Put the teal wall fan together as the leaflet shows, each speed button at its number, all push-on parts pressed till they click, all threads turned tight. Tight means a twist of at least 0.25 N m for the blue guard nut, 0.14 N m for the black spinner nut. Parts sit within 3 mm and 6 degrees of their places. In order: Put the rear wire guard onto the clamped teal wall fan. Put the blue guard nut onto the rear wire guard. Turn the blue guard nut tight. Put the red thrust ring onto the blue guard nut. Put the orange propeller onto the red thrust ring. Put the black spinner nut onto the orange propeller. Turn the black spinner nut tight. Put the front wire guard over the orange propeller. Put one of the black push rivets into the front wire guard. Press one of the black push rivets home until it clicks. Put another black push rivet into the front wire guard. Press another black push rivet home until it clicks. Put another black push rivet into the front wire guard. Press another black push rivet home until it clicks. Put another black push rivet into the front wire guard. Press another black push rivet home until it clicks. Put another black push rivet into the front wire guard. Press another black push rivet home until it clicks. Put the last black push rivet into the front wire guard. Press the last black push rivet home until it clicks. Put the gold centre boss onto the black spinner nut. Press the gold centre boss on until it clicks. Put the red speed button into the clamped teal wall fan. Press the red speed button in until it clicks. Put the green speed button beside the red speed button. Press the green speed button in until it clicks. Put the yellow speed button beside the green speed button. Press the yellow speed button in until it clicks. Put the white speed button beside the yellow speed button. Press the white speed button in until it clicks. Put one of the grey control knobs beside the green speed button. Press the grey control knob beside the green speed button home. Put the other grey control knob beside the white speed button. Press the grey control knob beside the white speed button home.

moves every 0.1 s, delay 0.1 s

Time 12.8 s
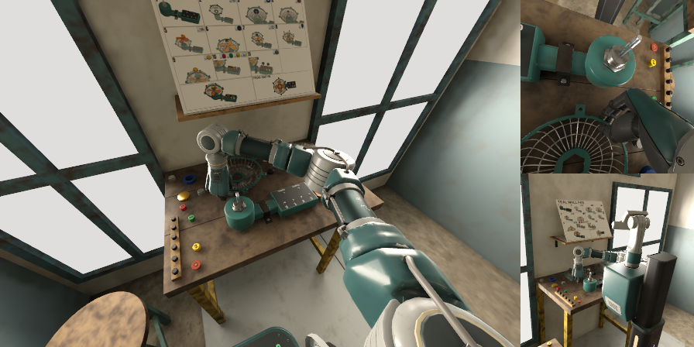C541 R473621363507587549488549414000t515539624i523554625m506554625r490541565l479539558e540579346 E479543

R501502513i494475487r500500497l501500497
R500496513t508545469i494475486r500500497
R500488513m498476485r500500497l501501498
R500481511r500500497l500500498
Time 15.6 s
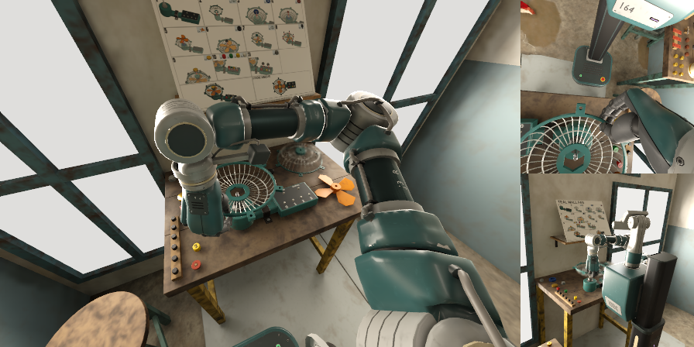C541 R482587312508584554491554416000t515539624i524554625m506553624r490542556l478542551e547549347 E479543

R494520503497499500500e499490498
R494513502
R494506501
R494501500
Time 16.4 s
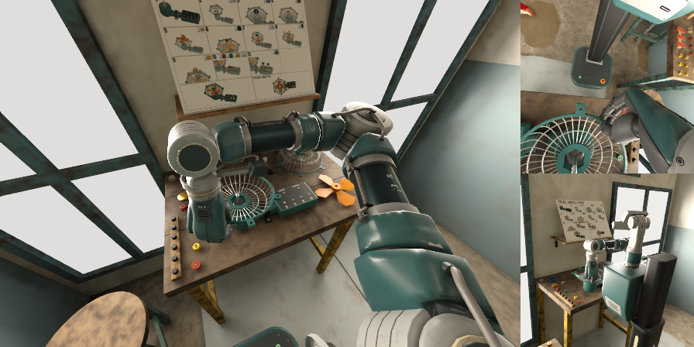C541 R482595313508586551492552415000t515539624i524554625m506553624r490542556l478542551e548552347 E479543

R493497501
R492497501
hold
hold
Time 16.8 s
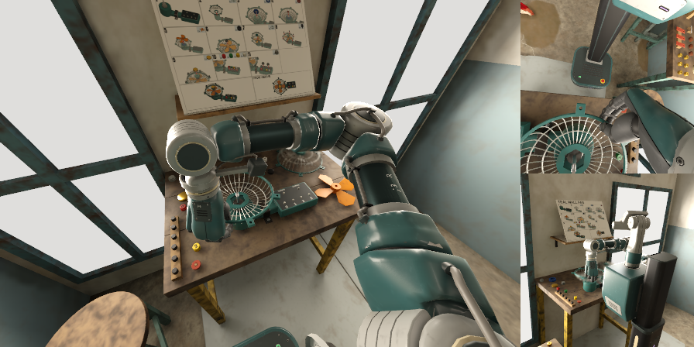C541 R482595313508586551492552415000t515539624i524554625m506553624r490542556l478542551e547552347 E479543

R494498500t507546468m498479487r500501500
hold
R495500500
R496504501
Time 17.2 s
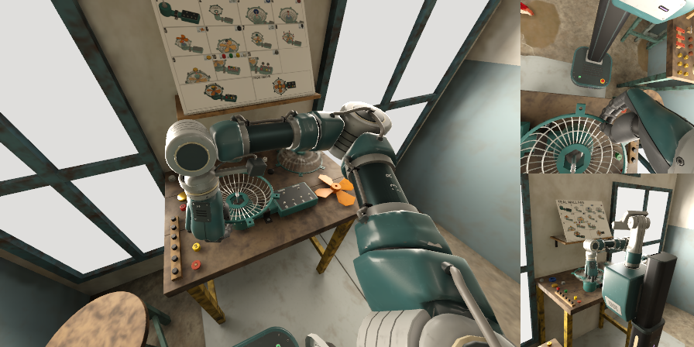C541 R482595313508586551492552415000t515539624i524554625m506553624r490543556l478542551e547552347 E479543

R497507501499500500500
R496509501
R495508501
R494507500
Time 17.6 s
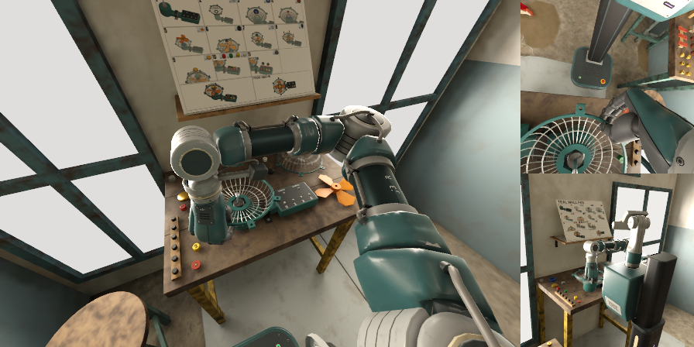C541 R482599313508586550492551414000t515539624i524554625m506553624r490543556l478542551e548555347 E479543

R494504500
hold
R494499500
R494499499
R494499498
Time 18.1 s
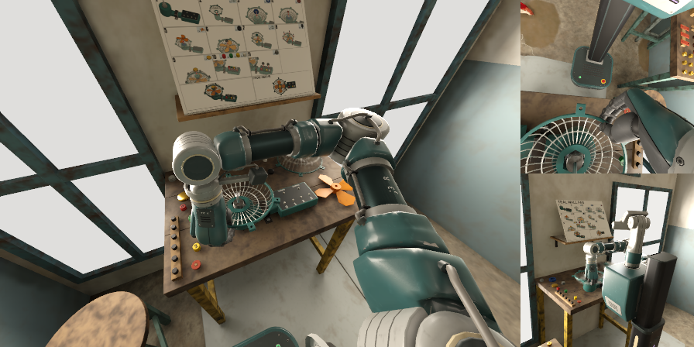C541 R482600313508586551492551414000t515539624i524554625m506553624r490543556l478542551e548555347 E479543

R494499497
R494500498
R494502499
R495505500
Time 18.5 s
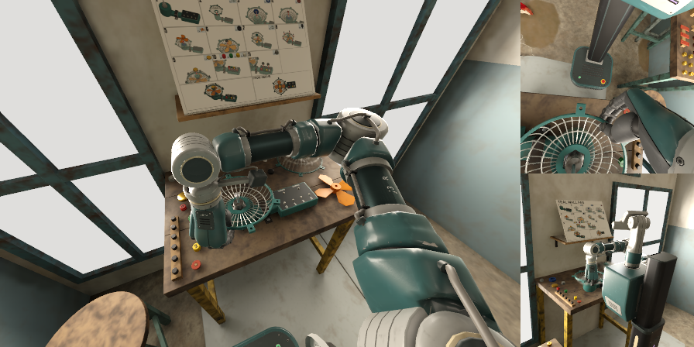C541 R482600312508586551492551414000t515539624i524554625m506553624r490543556l478542551e547555347 E479543

R494507500
R494506500
hold
hold
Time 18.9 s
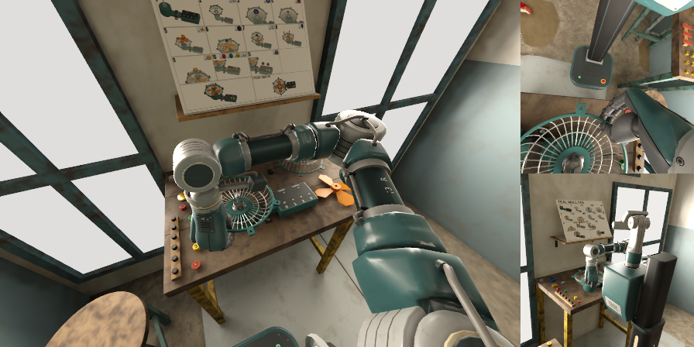C541 R482603312508586551492551415000t515540624i524554625m506554625r490543556l478542551e547557348 E479543

hold
Rt503528486i497485493m499488493
R494497500t500503499i500499499m500499499
R494489496t500499500i499501500m500501500
R493481493t499501500i499500500m499499500
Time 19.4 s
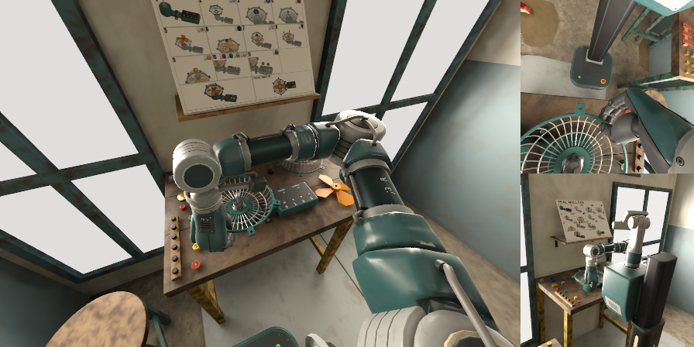C541 R482603312508586551492551415002t516538624i525555625m507555625r490543556l478542551e547557348 E479543

R491477492499502501500t500501499i499500500m499500500
R488477496499504503500t500501499i500501500m500501500
R482478507498510508500t500493500i500507500m500508500r500498503l500499503
R476480518497516512500t500488501i500513500m500513500r500499503e508474495
